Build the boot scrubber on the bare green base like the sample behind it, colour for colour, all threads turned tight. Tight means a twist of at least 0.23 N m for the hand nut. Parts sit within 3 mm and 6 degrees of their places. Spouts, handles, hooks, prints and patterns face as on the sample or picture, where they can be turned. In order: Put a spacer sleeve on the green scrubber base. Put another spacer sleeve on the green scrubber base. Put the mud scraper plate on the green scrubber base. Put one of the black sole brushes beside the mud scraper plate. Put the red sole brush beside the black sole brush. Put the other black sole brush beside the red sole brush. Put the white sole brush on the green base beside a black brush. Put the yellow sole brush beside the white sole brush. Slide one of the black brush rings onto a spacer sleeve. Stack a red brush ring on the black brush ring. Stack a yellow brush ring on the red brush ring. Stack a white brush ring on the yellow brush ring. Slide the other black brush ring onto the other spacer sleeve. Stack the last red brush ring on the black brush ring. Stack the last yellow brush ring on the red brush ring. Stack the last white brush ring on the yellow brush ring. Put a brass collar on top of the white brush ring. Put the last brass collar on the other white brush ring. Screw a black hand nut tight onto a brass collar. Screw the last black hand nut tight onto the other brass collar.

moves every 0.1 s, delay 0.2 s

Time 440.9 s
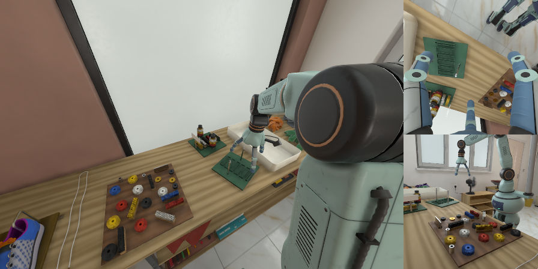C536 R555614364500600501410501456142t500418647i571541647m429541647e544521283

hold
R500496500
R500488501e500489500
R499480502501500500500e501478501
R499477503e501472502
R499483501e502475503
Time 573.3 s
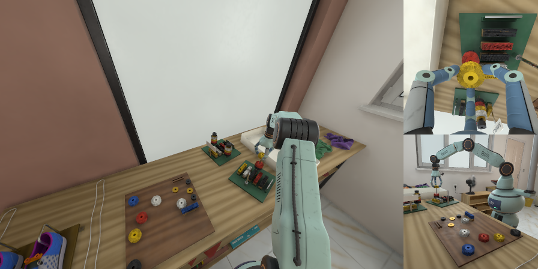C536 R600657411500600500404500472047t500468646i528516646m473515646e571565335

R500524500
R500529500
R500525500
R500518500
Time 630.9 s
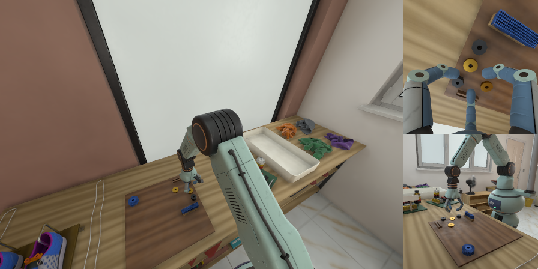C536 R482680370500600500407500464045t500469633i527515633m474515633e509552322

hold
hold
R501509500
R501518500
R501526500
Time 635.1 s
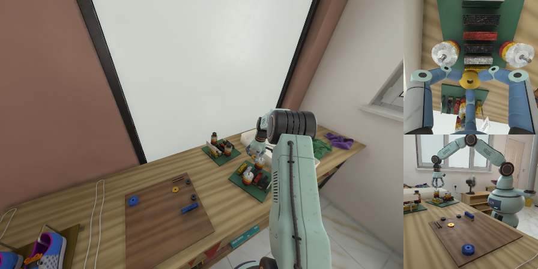C536 R587658406500600500404500471032t500475632i520511632m479511632e564557333

R512512504
R502510501
hold
hold
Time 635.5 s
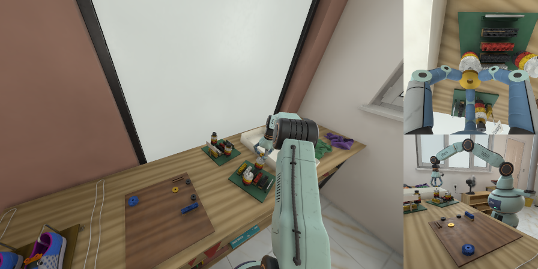C536 R600660411500600500404500472032t500475632i520511632m479511632e571566336

hold
hold
R499501500
R499503500
R499507500
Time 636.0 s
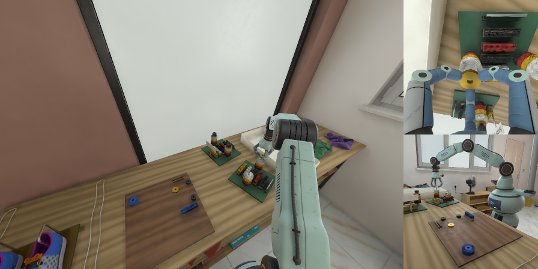C536 R600661411500600500404500472032t500475632i520511632m479511632e571566336

R500510500
R500514500
R500516500
R500511500
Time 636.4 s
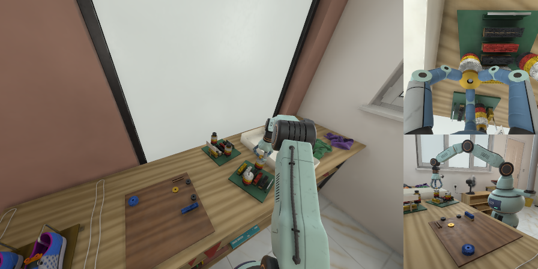C536 R600665411500600500404500472032t500475632i520511632m479511632e571567337

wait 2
Rt500504498i494496497m506497498
R500499500t500502499i498498499m502499499
Rt500499500i501500500m499500500
R500497500t500497500i503502500m497502500
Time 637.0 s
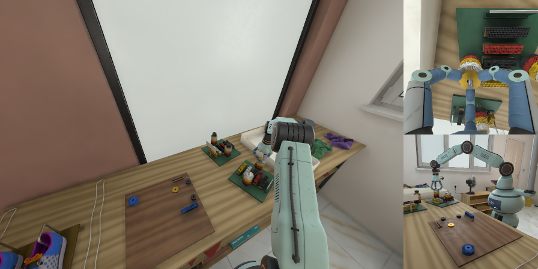C536 R600668411500600500404500472032t500475632i520511632m479511632e571569338

R499488500t500495501i504503500m496502500
R496478499t500496500
R485472496i504502500m497502500
R472471493500499500500
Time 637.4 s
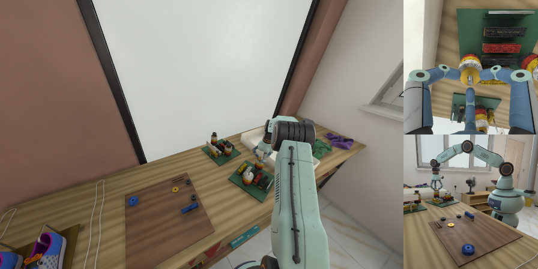C536 R599665411500600500404500472039t500471632i523513632m476513632e571568337

R460478489500498500500
R453490486499497500500
R450501486499497500500m500501500
R450506487500497500500
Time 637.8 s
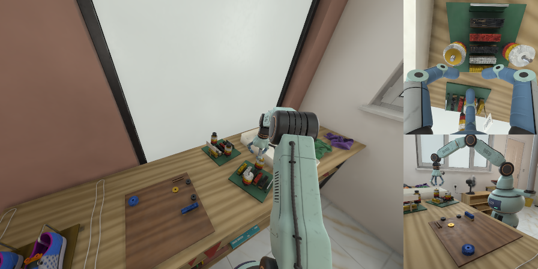C536 R586654407500600501405500470044t500469632i526515632m474514632e564557332

R450508487
R449509486499498501500
R450509486499497501500
R450509486500497500500
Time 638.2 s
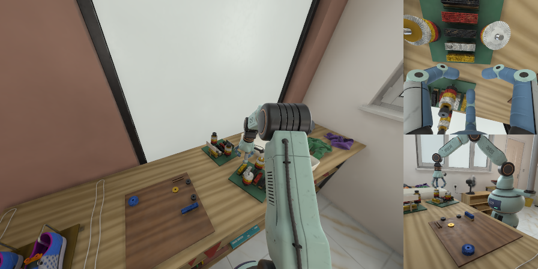C536 R564657401501600500406501466045t500469632i526515632m474515632e553549329

R449509486500497500500
R450509486500497501500
R450510486500497501500
R451510486500497500500
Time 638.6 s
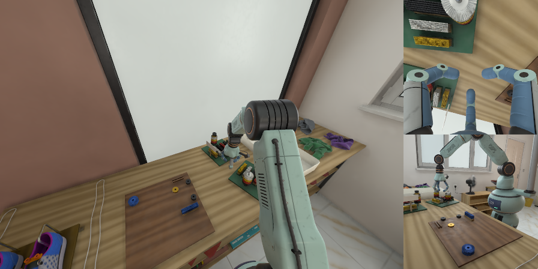C536 R541661395501600500408501462045t500469632i526515632m474515632e542546326

R450510486499497500500
R450509487500498501500
R450509486500498501500
R450509486500497500500
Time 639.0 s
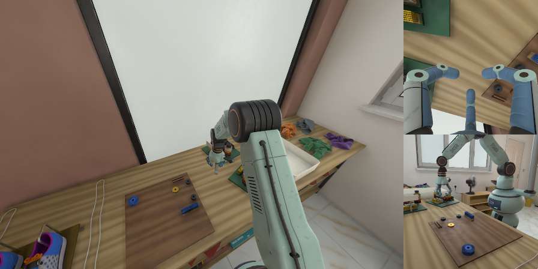C536 R519665389501600500409501458045t500469632i526515632m474515632e532546325

R450509486500497500500
R449510486500497501500
R451510486500497501500
R450510486500497500500
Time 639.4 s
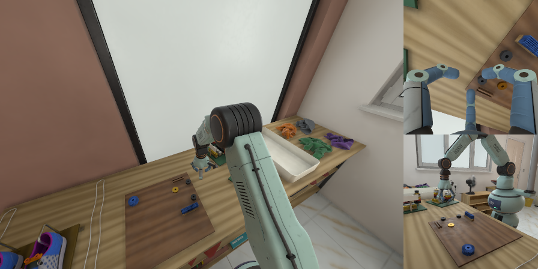C536 R497669383501600500411501454045t500469632i526515632m474515632e521548323

R450509487500498500500
R451510487500498501500
R453511487500497501500
R457512488
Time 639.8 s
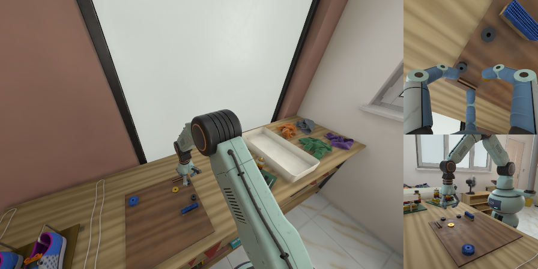C536 R475674377501600500413501451045t500469632i526515632m474515632e509552322

R470513492500498501500
R486513496
R496508498
R499502500500500500500
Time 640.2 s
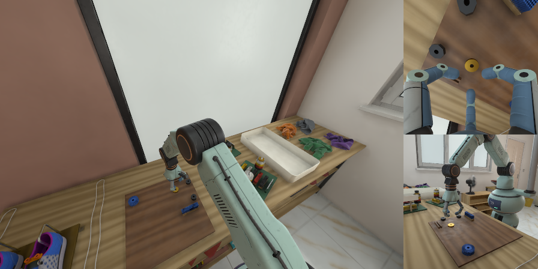C536 R460679372500600500415500448045t500469632i526515632m474515632e499559321

hold
hold
hold
R500509500
R500518500
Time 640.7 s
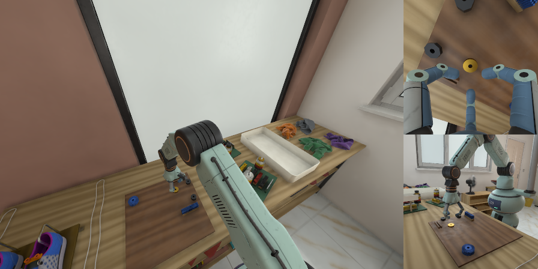C536 R459681372500600500415500448045t500469632i526515632m474515632e498560321

R500526501
R500529501
R500526500
R500518500t500503500i496498500m504498500
